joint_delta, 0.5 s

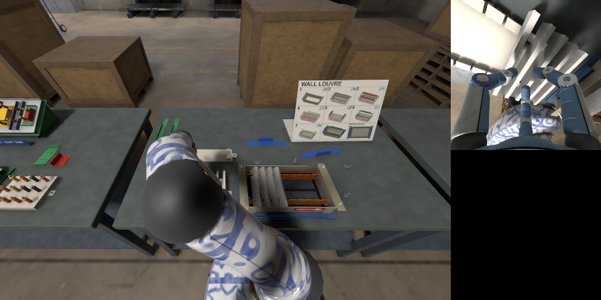R joints -84 34 -53 111 25 55 109, 374 252 930, 0 -14 -99, 0 -99 14, 32, tips 0 -24 147, 20 12 147, -21 12 146. Torso joints 525. Base. Head 0 49. Camera 18 152 1546, 66 0 -75, 0 -100 0

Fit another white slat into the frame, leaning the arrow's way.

R506578537451520506534501t500500500i500499500m500500500 B500500500
